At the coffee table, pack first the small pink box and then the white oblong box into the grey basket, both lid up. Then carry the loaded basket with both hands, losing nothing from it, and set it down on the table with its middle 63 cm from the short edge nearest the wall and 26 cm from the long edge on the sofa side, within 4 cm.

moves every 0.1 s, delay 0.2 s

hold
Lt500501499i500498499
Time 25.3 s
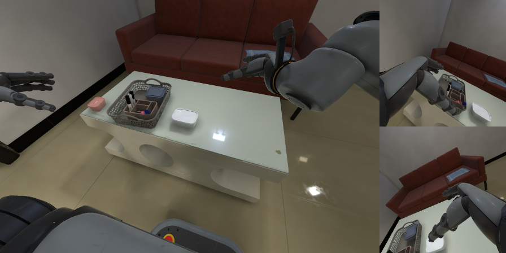C548 R533549345436546562570500572096t517487622i529606624m506607625r482607621e617552251 L402558330571551549546520413096t517513622i529394624m506393625r482393621e398606230

Lt500508497i501491496m500495498r500498499
Lt500516492i502484491m500490494r499492495
Lt500520488i502479485m500481487r498485490
Lt500517488i502483487m500481486r498483488
hold
Lt500504495i501495494m500493494r499492494
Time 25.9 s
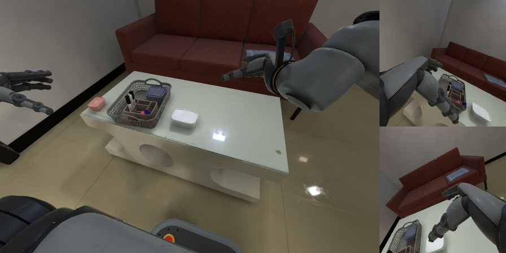C548 R533549345436546561570500572096t517487622i529606624m506607625r482607621e617552251 L402558330571551549546519413096t517530613i531377614m506379616r481382614e398606230

Lr499494495
Lt500501499i500501501m500501501r500498498
L498503504499499501500t500495504i499509507m500507506r501508506
L496507511496496503500t500492508i499512510m500512510r501512510
L492513520494493504500t500489509i498513510m500513510r501512509
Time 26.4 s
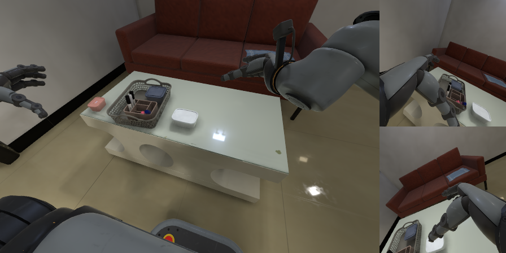C548 R533549345436546561570500572096t517487622i529606624m506607625r482607621e617552251 L402558330571551549546519413096t517536607i532371607m506370609r480371605e398605230

L489518528492491506500t500493505i499505504m500506504r501505504
L487521533490490507500t500496502i499505503m500505503r500504502
L486523537490488508500
L485525539489487509500t500499500r500502501
L484525539489487509500t500497501e482480523
